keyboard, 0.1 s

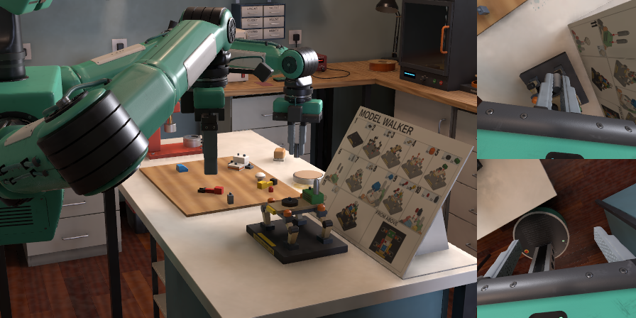R -51 315 1085, 0 100 0, 7 0 -100, 110. L 136 440 1569, -1 100 -1, 97 1 -25, 12. Base. Camera 1425, 0 28 96, 100 1 0

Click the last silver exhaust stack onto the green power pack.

L> d4 f3 s20 q1 x12
